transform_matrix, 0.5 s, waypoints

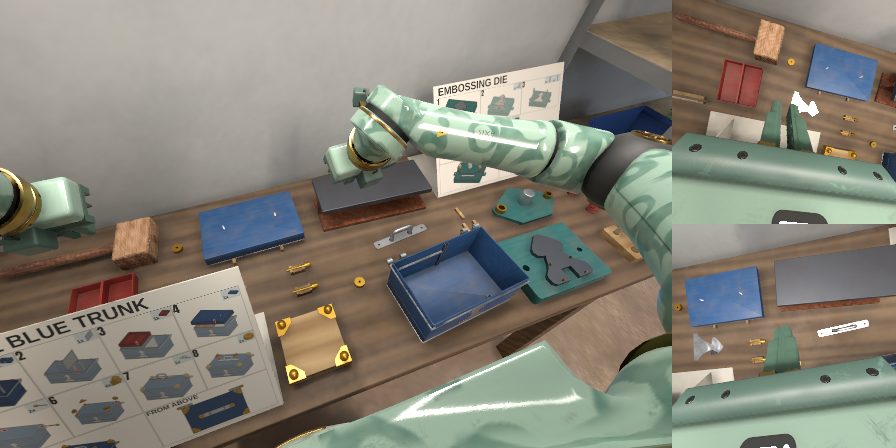R 509 -199 1086, 50 3 -87, 6 -100 0, 0. L 483 222 1144, 48 0 -88, 0 -100 -1, 9. Base. Camera 102 -26 1499, 58 -21 -78, -34 -94 0
right matrix: 0.864 0.062 0.499 0.509 0.054 -0.998 0.031 -0.199 0.500 0.001 -0.866 1.086; gripper: 0.000
left matrix: 0.880 -0.005 0.476 0.483 -0.007 -1.000 0.003 0.222 0.476 -0.006 -0.880 1.144; gripper: 0.009
base: 0.000 0.000 0.000

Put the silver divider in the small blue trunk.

right matrix: 0.864 0.062 0.500 0.508 0.054 -0.998 0.030 -0.199 0.500 0.001 -0.866 1.086
left matrix: 0.841 0.417 0.344 0.475 0.384 -0.909 0.163 0.356 0.381 -0.005 -0.925 1.143; gripper: 0.020
